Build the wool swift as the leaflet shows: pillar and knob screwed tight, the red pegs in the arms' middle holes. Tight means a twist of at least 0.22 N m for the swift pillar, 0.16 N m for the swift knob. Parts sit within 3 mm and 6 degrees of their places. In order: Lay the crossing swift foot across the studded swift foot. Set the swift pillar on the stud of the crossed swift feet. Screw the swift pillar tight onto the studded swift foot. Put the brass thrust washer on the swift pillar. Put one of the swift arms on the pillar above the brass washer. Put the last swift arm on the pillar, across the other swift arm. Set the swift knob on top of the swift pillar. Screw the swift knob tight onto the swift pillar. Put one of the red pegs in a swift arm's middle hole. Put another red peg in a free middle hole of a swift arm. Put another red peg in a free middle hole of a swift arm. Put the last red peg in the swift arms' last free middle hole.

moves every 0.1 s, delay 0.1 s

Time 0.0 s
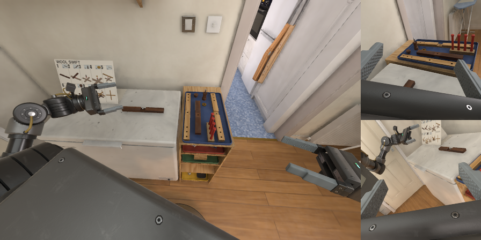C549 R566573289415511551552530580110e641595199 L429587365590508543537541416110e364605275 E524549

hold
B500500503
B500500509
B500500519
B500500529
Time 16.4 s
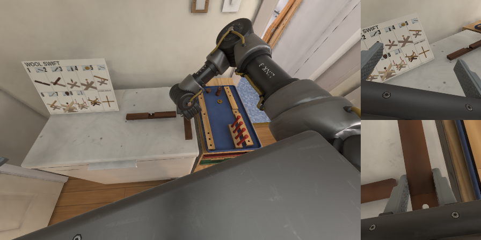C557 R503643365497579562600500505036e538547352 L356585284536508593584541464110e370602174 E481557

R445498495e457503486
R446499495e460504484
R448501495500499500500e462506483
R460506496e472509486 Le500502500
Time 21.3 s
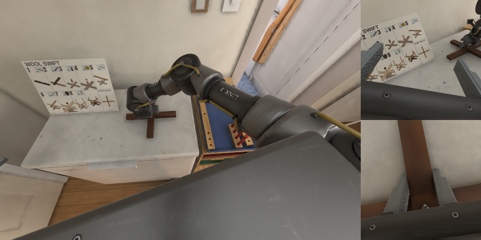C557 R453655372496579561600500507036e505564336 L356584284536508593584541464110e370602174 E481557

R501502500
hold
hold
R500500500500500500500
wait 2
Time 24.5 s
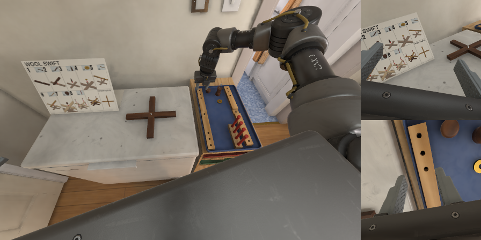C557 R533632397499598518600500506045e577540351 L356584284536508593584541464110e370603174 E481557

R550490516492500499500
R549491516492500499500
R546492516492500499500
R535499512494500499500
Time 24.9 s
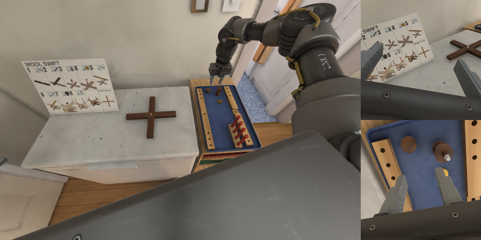C557 R554628404500600505600500507045e583538350 L356584284536508593584541464110e370602174 E481557

R523506508496500499500
R512506504
hold
R500500499500500500500
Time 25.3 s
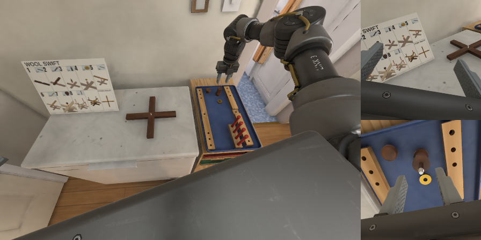C557 R563630406500600500600500507045e581540351 L356584284536508593584541464110e370602174 E481557

hold
R500502500
R500511501
R500520501
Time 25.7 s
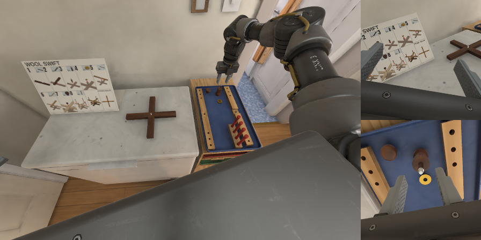C557 R563630407500600500600500507045e581540351 L356584284536508593584541464110e370603174 E481557

R500525501
R500525501
R500522500
R501518500
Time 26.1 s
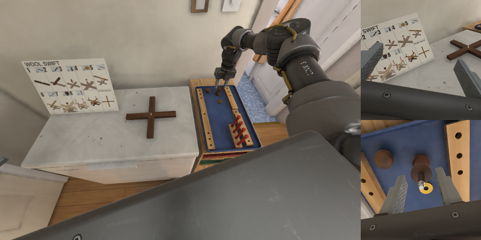C557 R563641407500600500600500507045e578547351 L356584284536508593584541464110e370602174 E481557

R500516500
R500514500
R500508500
R500503500
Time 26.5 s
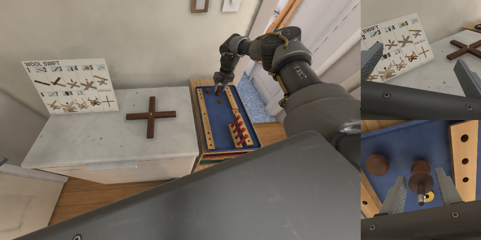C557 R563647407500600500600500507045e577552352 L356584284536508593584541464110e370602174 E481557

hold
hold
R500500500500500500460
R500500500500500500460
R500500500500500500461
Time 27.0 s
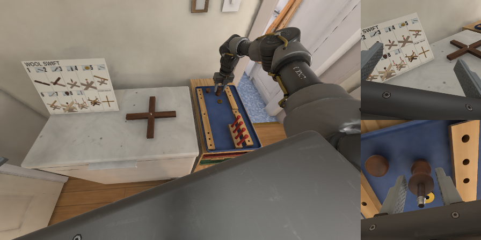C557 R563647407500600500600500507039e577552352 L356584284536508593584541464110e370602174 E481557

hold
hold
hold
R500487499
R496475498
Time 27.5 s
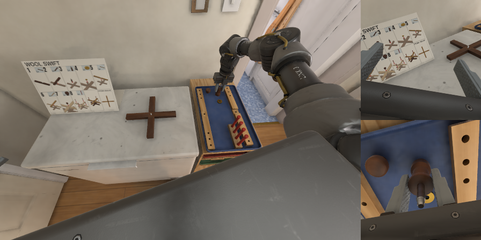C557 R563647407500600500600500507033e577552352 L356584284536508593584541464110e370602174 E481557

R481476492
R465485484e498484501
R455491480
R451496479
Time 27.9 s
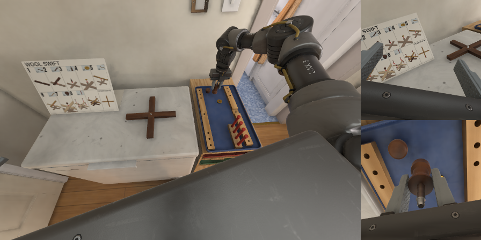C557 R552638402500600501600500507033e578545352 L356584284536508593584541464110e370602174 E481557

R450498479
R451498479
R452498479
R450498479
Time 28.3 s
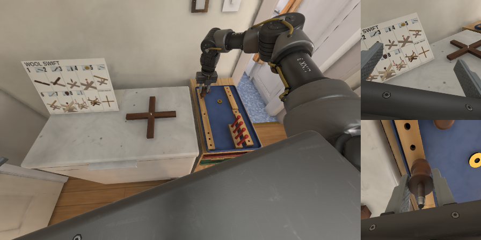C557 R531637393500600500600500507033e571544353 L356584284536508593584541464110e370602174 E481557

R450498479
R450498479
R451498479
R451498479e465499500
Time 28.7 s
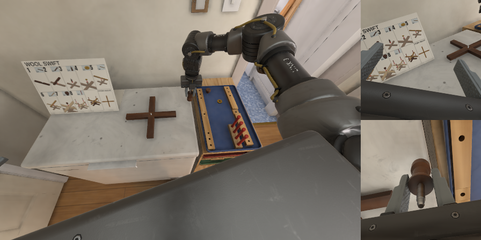C557 R510637384500600500600500507033e559544354 L356584284536508593584541464110e370602174 E481557

R451498479e461499497
R450498478e460499496
R450498478e456494492
R451498479500500501500e458494490
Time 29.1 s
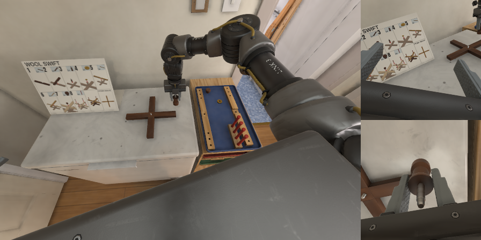C557 R488636375500600500600500507033e542545353 L356584284536508593584541464110e370603174 E481557

R451497479
R452498480
R452498480
R454501480
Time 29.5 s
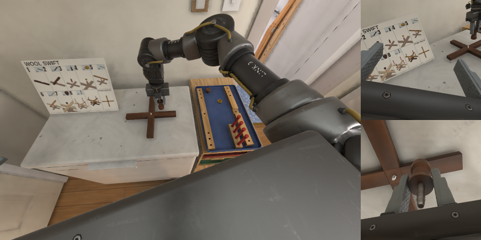C557 R467635367500600500600500507033e523543347 L356584284536508593584541464110e370602174 E481557

R464507484
R478512490
R491508496
R498503500
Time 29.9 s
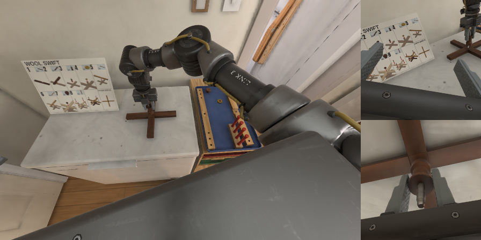C557 R454638361500600500600500507033e509547340 L356584284536508593584541464110e370602174 E481557

hold
hold
hold
R500501500500500499500
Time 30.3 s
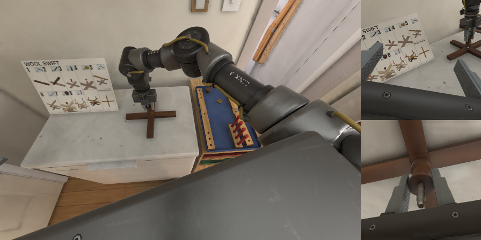C557 R454638361499600500600501507033e507548340 L356584284536508593584541464110e370602174 E481557

R500502501
R501503500
R501503500
R501502501
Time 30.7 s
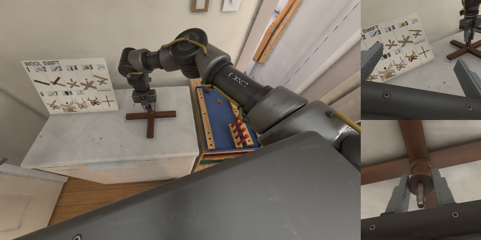C557 R454639361500600500600500507033e507548339 L356584284536508593584541464110e370602174 E481557

R500500501
R499500500
R499500499
R500501499
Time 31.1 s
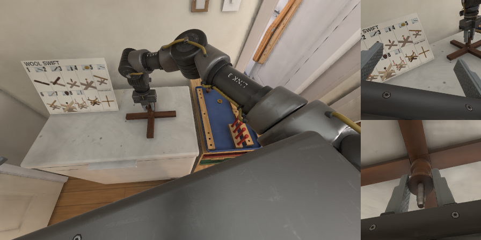C557 R454640361500600500600500507033e506549339 L356584284536508593584541464110e370602174 E481557

hold
R501501499500500500500
R501501500
R500501500
